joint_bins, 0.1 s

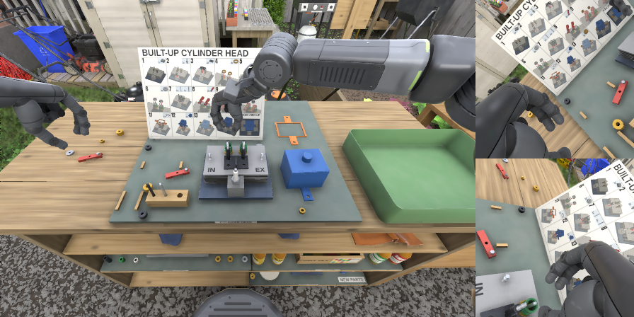R joints 112 23 -104 92 97 -47 21, 490 28 167, -2 4 -100, 64 77 2, 28, tips 15 25 124, 24 68 125, 6 68 125, -10 41 65, -22 39 59. L joints 146 82 -116 121 95 -76 25, 367 332 243, 0 0 -100, -97 26 0, 28, tips 15 -25 124, 24 -69 125, 7 -68 125, -10 -40 66, -21 -39 59. Torso joints 273. Base. Head 0 45. Camera 71 0 495, 68 0 -73, 0 -100 0

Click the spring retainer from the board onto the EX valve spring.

128 128 128 128 128 128 128 74 128 128 128 128 128 128 128 128 128 128 127 129 128 128 128 128 128 128 128 128 128 128 75 128 128 128 128 128 128 128 128 128 128 128 128 128 128 128 128 128 128 128 128 128
